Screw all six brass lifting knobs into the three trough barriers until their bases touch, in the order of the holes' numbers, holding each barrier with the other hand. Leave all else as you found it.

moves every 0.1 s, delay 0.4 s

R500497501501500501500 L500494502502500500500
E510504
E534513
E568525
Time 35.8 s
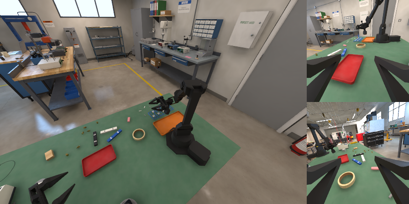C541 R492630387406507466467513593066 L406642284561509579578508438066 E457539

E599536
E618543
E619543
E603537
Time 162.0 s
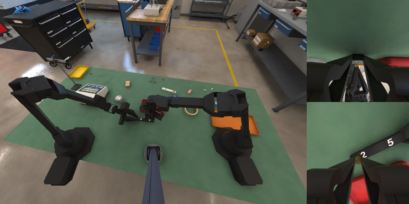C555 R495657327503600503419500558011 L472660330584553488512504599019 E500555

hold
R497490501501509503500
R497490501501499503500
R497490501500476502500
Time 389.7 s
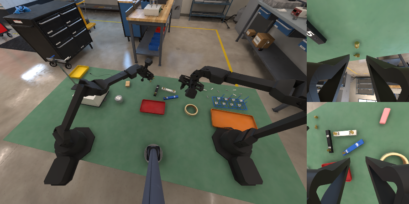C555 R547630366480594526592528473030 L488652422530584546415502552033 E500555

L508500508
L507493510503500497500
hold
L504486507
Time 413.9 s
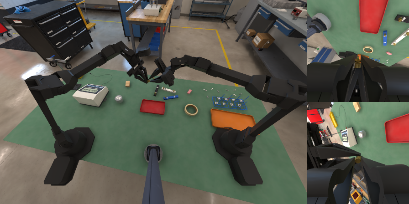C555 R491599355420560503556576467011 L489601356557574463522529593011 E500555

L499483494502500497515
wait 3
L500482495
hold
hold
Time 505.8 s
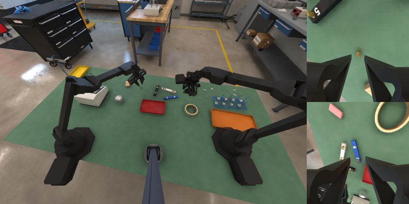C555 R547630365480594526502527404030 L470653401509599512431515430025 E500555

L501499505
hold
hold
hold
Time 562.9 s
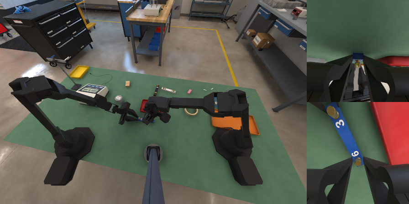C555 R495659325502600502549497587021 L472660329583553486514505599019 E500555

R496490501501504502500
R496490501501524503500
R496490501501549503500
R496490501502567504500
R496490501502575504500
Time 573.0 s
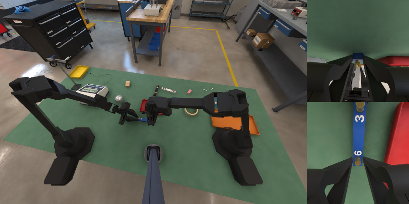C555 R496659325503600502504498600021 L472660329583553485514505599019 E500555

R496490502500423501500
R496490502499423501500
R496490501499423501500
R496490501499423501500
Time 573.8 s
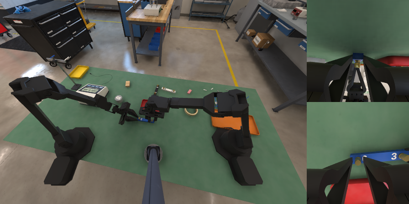C555 R496659325503600501400503507021 L472660329583553485514505599019 E500555

R495490501500423501500
R495490501499423501500
R495490501499423501500
R495490501499423501500
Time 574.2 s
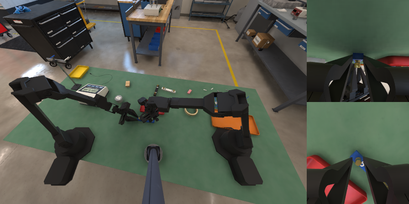C555 R496659325503600502432503426021 L472660329583553485514505599019 E500555

R495490501500423501500
R495490501500423501500
R495490501500423501500
R495490501499422501500
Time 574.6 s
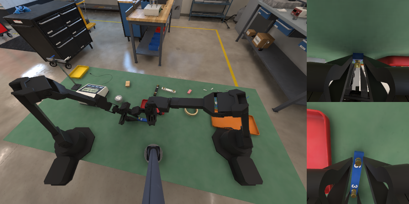C555 R496659325503600502515501401021 L472660329583553485514505599019 E500555

R495490500499422501500
R495491500499423501500
R495491501499423501500
R495491501499423501500
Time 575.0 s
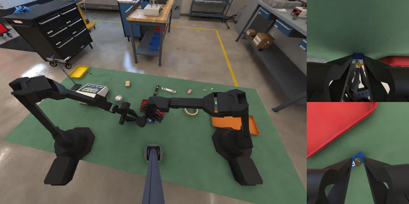C555 R496659326503600502586499450021 L472660329583553485514505599019 E500555

R495491501499427501500
R496491501500448502500
R496491501500472502500
hold
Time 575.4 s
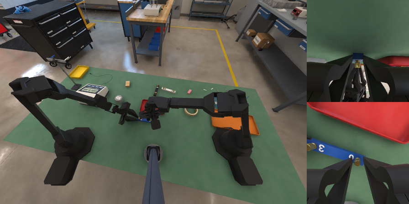C555 R496659325503600502593497536021 L472660329583553485514505599019 E500555

hold
R496490501500499503479
hold
hold
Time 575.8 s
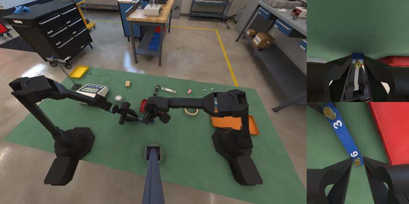C555 R495659325502600502551497586021 L472660329583553485514505599019 E500555

hold
R497490501501504502500
R497491501501525503500
R497491501502549503500
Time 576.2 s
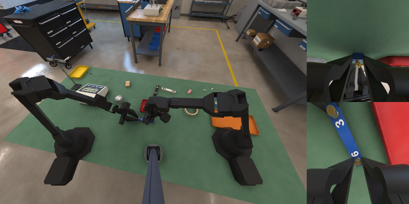C555 R495659325502600502549498587012 L472660329583553485514505599019 E500555

R497491501502567504500
R497491501502574504500
R497491501502576504500
R496490501502576504500
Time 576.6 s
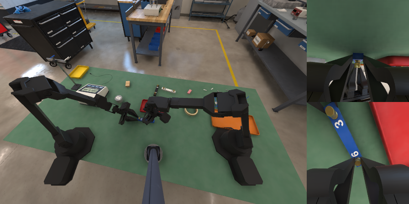C555 R495659325502600501555498583011 L472660329583553485514505599019 E500555

R496490501502577504500
R496490501502577504500
R496490501502577504500
R496491501502577504500
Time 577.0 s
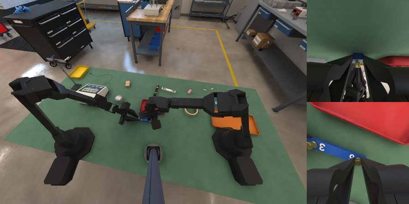C555 R495659325502600502598497518011 L472660329583553485514505599019 E500555

R496491501502577504500
R495491501502576504500
R495491501502576504500
R496490501502577504500
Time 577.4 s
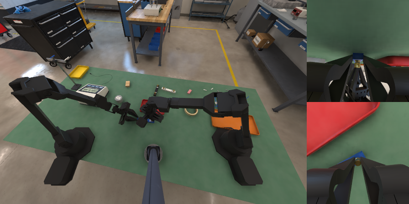C555 R496659325503600502575499434011 L472660329583553485514505599019 E500555

R496490501502577504500
R496490502502577504500
R496490502502577504500
R496490502502577504500
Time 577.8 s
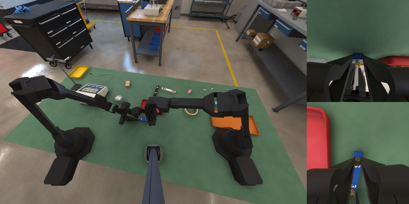C555 R496659325503600502496502400011 L472660329583553485514505599019 E500555

R496490502502577504500
R496490502502577504500
R496490502502577504500
R496490502502577504500
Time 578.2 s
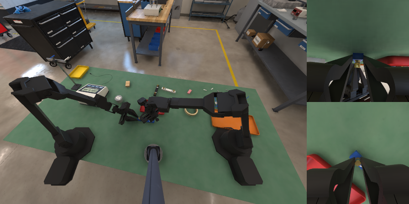C555 R496659325503600502419503441011 L472660329583553485514505599019 E500555

R497490501502577504500
R497490501502577504500
R497490501501577504500
R497490501501572504500
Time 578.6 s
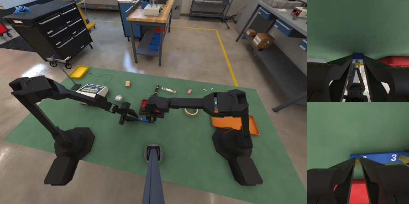C555 R495659325502600502404502526011 L472660329583553485514505599019 E500555

R497490501501552503500
hold
R498490501501511502500
hold
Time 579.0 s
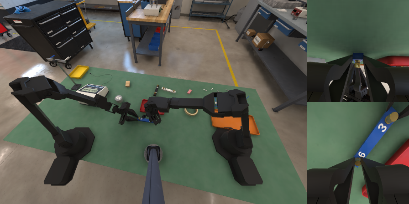C555 R495659325502600502460499592011 L472660329583553485514505599019 E500555

hold
R497490501500501502510
hold
hold
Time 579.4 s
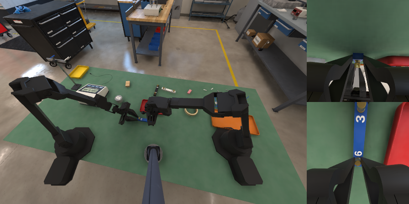C555 R495659325502600502504498600011 L472660329583553485514505599019 E500555

hold
hold
hold
L499501501501500500519
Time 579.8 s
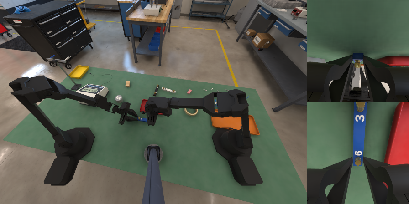C555 R496659325503600501505498600021 L472660329583553485514505599019 E500555

hold
hold
L500499499500500500500
hold
hold
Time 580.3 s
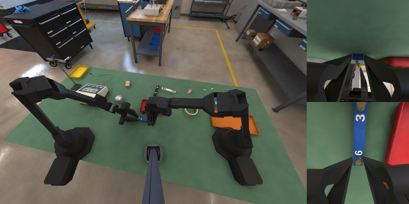C555 R496659325503600501505499600021 L472660329583554486514504599029 E500555

R495482503501499504504
R495473503501495505509 L500498498
R500468504501485504500 L501494499501500499500
R506462506501474504500 L502488499
R513460514502467505500 L505481500502501501500
R520460524503466507500 L508475499503502504500
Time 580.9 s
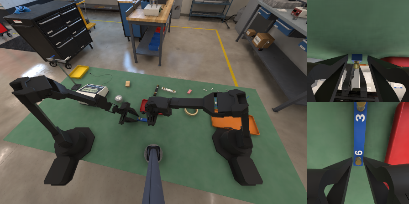C555 R496659325503600501504499600026 L472660330583554486514504599038 E500555

R527459539504473509500 L510476498504503510500
R533458551506481510500 L510478498505504517503
R539458557507488511500 L509483499506503522500
R544460558509490511500 L508486501509503524500
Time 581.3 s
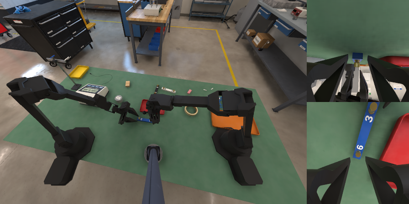C555 R498653326502600501475499597030 L472659329582555486513506599038 E500555

R550461554510491510500 L507491503510504524500
R554463550511491510500 L505495503510504524504
R558464545512491509500 L504494505509503520500
R560465541513491508500 L503494506508503515500
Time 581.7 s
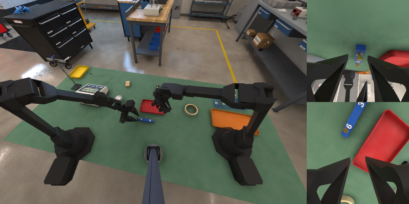C555 R509645340494600505453492588030 L473656327568571484512511599038 E500555

R559467536514491506500 L503495506507502509500
R556470531514492505500
R547475524512493504500 L505494504
R537480517510495503500
